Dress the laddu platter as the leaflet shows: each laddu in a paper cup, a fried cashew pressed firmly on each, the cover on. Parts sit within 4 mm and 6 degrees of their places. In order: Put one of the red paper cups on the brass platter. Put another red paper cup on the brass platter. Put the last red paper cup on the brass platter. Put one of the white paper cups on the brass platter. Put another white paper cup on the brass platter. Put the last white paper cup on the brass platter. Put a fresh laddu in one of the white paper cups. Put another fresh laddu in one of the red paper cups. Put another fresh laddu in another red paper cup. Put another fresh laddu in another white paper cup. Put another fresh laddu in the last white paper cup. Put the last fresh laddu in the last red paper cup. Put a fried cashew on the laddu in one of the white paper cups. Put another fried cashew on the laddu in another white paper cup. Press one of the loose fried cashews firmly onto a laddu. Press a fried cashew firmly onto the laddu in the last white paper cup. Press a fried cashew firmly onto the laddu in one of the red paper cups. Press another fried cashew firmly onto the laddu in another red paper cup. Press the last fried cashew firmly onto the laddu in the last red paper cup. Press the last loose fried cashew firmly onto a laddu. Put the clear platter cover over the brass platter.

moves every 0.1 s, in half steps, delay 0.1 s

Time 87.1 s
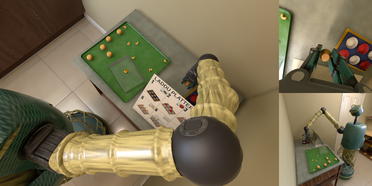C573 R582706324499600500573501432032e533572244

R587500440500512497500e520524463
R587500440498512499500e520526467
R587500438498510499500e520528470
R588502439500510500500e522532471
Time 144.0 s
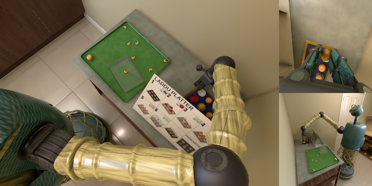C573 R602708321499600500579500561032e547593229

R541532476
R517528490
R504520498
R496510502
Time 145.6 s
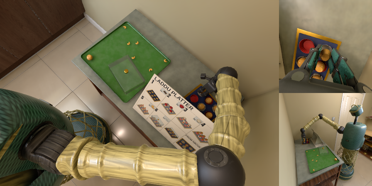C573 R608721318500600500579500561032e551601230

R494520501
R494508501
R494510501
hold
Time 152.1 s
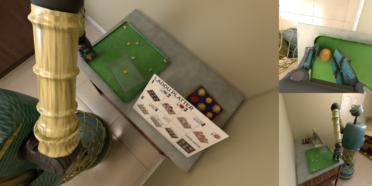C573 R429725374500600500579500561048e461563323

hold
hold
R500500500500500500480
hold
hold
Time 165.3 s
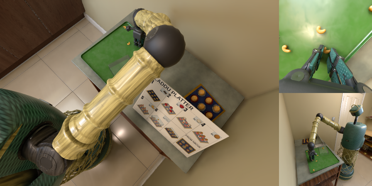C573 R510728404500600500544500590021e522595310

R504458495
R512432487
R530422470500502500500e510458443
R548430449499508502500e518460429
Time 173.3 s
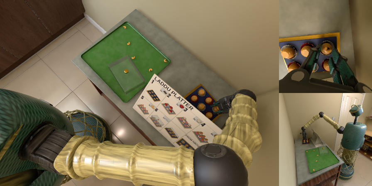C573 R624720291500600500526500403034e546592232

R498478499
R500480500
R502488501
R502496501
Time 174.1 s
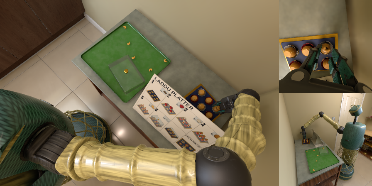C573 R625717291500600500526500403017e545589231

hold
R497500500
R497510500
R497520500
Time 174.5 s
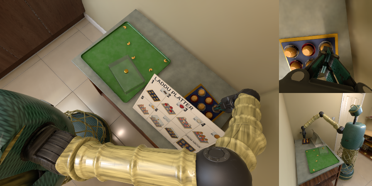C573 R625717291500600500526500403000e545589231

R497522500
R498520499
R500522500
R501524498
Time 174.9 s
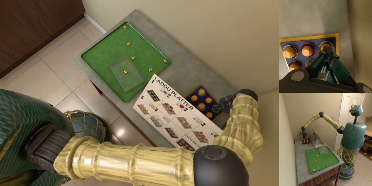C573 R625719291501600500526500403000e546591231

hold
hold
hold
R500512497
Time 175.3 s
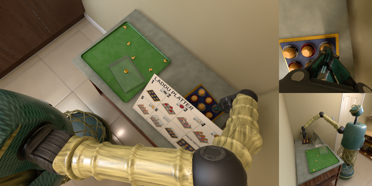C573 R625719291501600501526501403000e546592231

R500500497
R500488500
R496474502
R476460515e482468507
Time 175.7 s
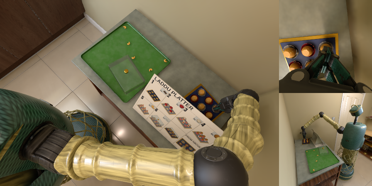C573 R625718291500600500526501403000e546591230

R452452531500498500528e475456514
R427458550
R409466564498496499500
R401476568498492499500
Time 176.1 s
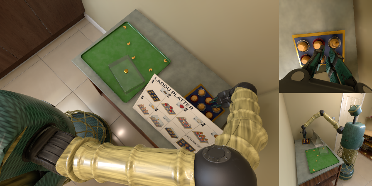C573 R616710298500600501527501404026e540581233

R401482568500490500500e486480529
R404490568500490500500
R407496568500490500500
R410502567500490503500
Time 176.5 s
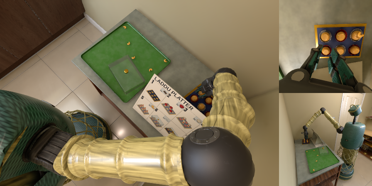C573 R592707314501600500535500406028e531570244

R416504562500490503500
R423506560502490501500e490494537
R427508558502490501500e480486543
R421508558500490503500e478486546
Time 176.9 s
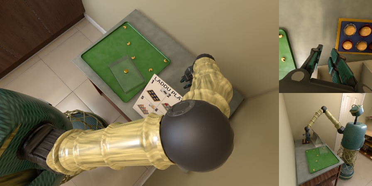C573 R575707326501600500541499409028e528568250

R410500563500490503500e474484548
R405496566502490501500e484492535
R405496566502490501500e495500524
R410498563502490501500e489498532
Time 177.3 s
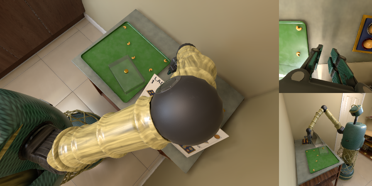C573 R556707340500600500548500412028e523565260

R416502562502490501500
R412502564500492500500
R408496566500490500500
R409498564502490501500e482500547
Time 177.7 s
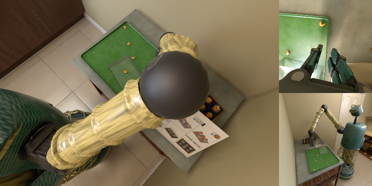C573 R538707354501600500554499416028e518563271

R410502563502490501500e492510541
R413508562502490501500e484510551
R412512564502492501500e472506561
R413518562502494501500e466508569
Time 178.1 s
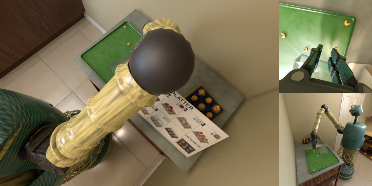C573 R519708367500600500560500420028e513564282

R421528556
R444540541
R469542524
R487534510
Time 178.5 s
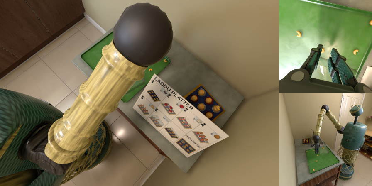C573 R504715378500600500561500421028e506566297

R496524502
R500512500500498500500
R501506498
R500504500500500500500
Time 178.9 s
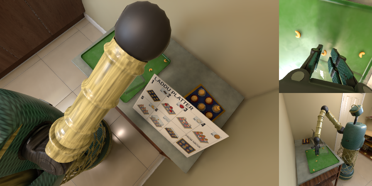C573 R503720379500600500562500422028e506569301

hold
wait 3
R498498499
R498496499
R498496499
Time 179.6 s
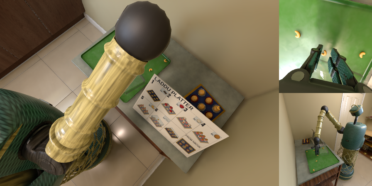C573 R503720378500600500562500421028e506569301

hold
hold
R499508502
R499518502
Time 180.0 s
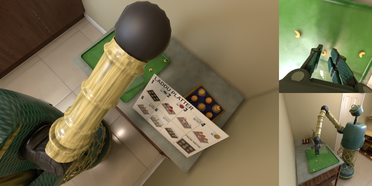C573 R503720378500600500562500421028e506569301

R500530503
R500534503
R500528503
R500520500
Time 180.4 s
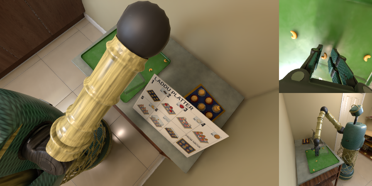C573 R503726379500600500562500421028e506572305

R500510500
R498506499
hold
hold
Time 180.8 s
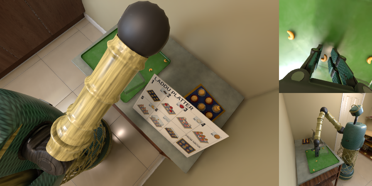C573 R503729379500600500562500421028e506574307

R500500500500500500482
hold
hold
hold
R500498500
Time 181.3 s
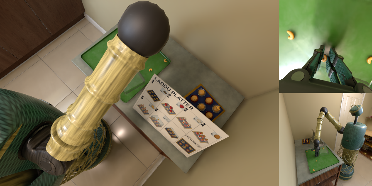C573 R503729379500600500562500421016e506574307

R500488500500500500493e494490495
R501472498500500500504
R507446490
R520426480
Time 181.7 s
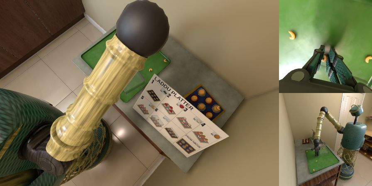C573 R503726379500600500562500421016e506572305

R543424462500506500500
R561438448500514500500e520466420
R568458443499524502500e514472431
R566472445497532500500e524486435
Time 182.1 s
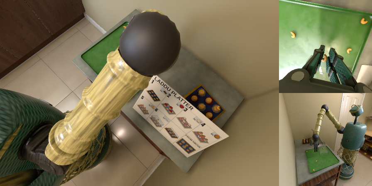C573 R512711371500600501558501418016e509564289

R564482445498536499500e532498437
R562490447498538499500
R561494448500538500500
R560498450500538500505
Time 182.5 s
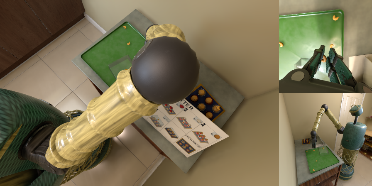C573 R526707360500600501535501406015e515562276

R561498448498536499500
R562500447498536499500
R561500448498538499500e520504457
R561500448498538499500e525508454
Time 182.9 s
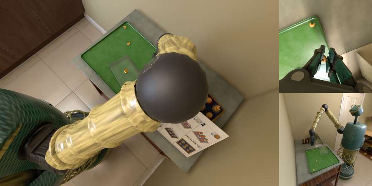C573 R539706348499600501508501400015e517561268

R562500447500538500500e515504464
R561498448500536500500
R557500450498536499500
R560500450498536499500
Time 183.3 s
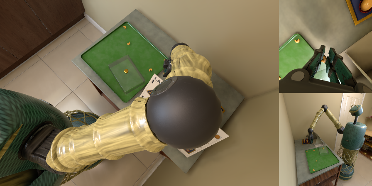C573 R553706337499600501480501402015e521562258

R561500448500538500500
R561500448500538500500
R560500447498536499500
R560498450498538499500e518512463
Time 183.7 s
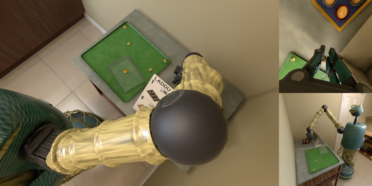C573 R566707326499600501454500411015e523563253

R561498448498538499500
R561500446500536500500
R561500448500536500500
R560502450498536499500
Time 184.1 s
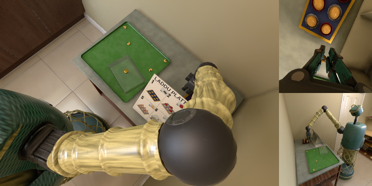C573 R581707313499600501429500430015e527566245

R561502448498538499500
R562506447500536500500e519518474
R569510442500532500500e529530454
R572516437500526500500e531536458
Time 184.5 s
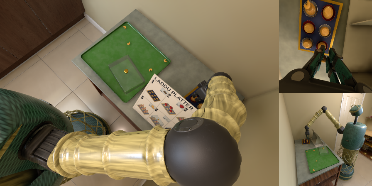C573 R593707304499600500414500449015e529568241

R558526449498514499500e527532478
R538530469e522526491
R515526486e514518501
R501518496e509512504
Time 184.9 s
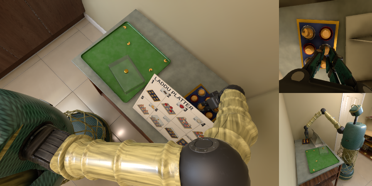C573 R606713293499600500408499460015e536576235

R494510501
R495504504
hold
hold
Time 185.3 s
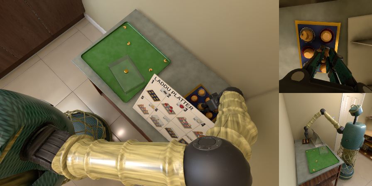C573 R607716292500600500408500460015e536576236

R497500500
hold
hold
hold
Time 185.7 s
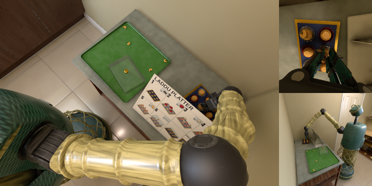C573 R606716293500600500408500460015e537577236

hold
hold
R493494502
R493494502
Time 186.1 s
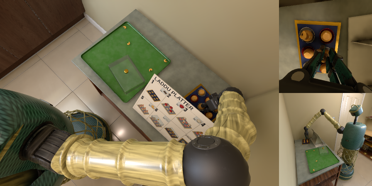C573 R607716292500600500408500460015e537577236

hold
hold
R500498500
hold
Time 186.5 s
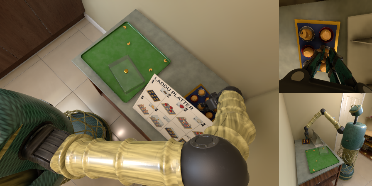C573 R606716293500600500408500460015e537577236

R500502503
R497500508 B500500498
R493496512 B500500494
R492496514500498500500 B500500491
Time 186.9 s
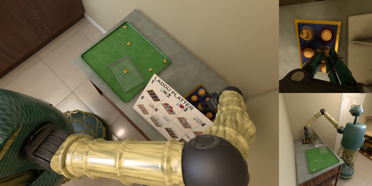C573 R606716293500600500408500460015e537577236

R494496518 B500500488
R494498525501496498500 B500500486
R494500533 B500500483
R490500542500496500500 B500500481
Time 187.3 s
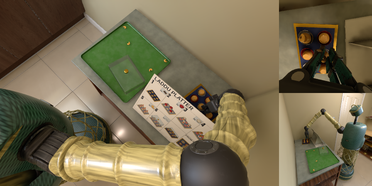C573 R607716289500600500408500462015e536577232

R488498550502494501500 B500500480
R486496558500492500500 B500500478
R488496561500492500500 B500500477
R486498564500492500500 B500500477
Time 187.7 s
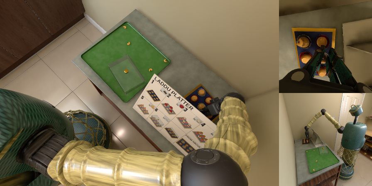C573 R607716286500600500407500463015e536578230

R486498568503492499500 B500500478
R485498572501490498500e501502547 B500500477
R484498571500490500500e500502550 B500500478
R485498569500492500500 B500500480
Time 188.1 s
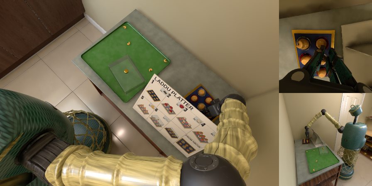C573 R608716284500600500407500463015e536579228

R487498567502492501500 B500500482
R488498563502492501500 B500500484
R489500557500492500500 B500500486
R490498552501494498500 B500500489
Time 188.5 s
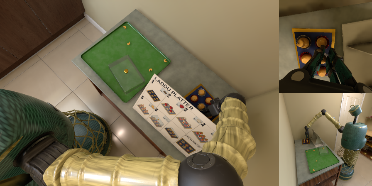C573 R607716286499600500407500463015e536580228

R489498545501496498500 B500500492
R491498535500496500500 B500500495
R493500527500496500500
R495498522
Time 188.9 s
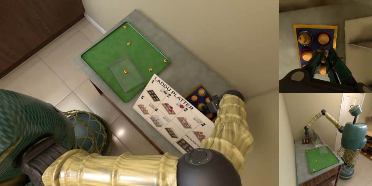C573 R607716289500600500408500462015e536581230

R495498517500498500500
R495498511
R497498507
hold
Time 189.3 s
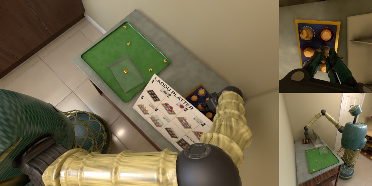C573 R606716293500600500408500460015e536581232

hold
hold
R497488501e499498491
R498480499e500498480
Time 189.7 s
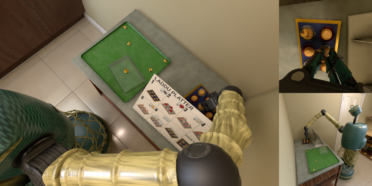C573 R606716294500600500408500460015e536581232

R497484497e502500475
R498496495e506506476
R498508495e509512480
R499512497e511516483
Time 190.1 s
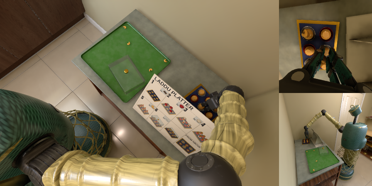C573 R606714293500600500408500460015e537582227

R500510500e511514485
Re509512484
R497502501
hold
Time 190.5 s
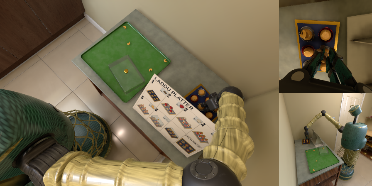C573 R606716293500600500408500460015e538584224

hold
hold
R500498500
hold
R501500498
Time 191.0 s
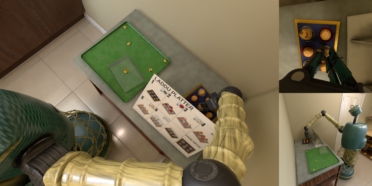C573 R606715293500600500408500460015e538584224

R502500496
R501500498
hold
hold
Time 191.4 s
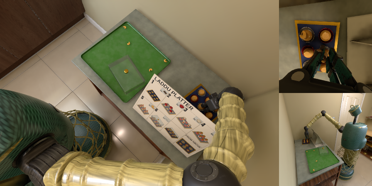C573 R606716292500600500408500460015e539585224

R500504496
R499510491
R499514491500502500500
R500514496
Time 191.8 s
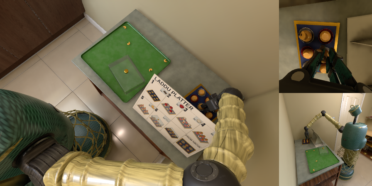C573 R606717291500600500408500460014e539585223

R500510500
R499506502
hold
hold
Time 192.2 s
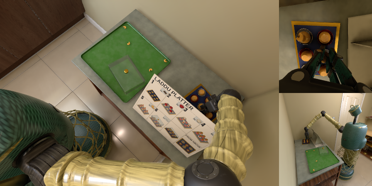C573 R606719291500600500408500461014e540586224

R498500499
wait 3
R497498501500500500514
hold
hold
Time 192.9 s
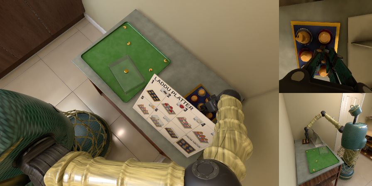C573 R606720291500600500408500461016e540586224

hold
R500492500
R500478500
R499474502
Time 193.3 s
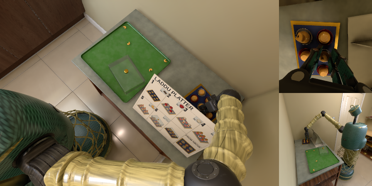C573 R606719291500600500408500461029e540586224

R498482504
hold
hold
R498500499500500500471
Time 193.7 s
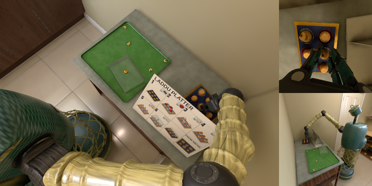C573 R606716291500600500408500461029e539585223

hold
hold
hold
R499502502
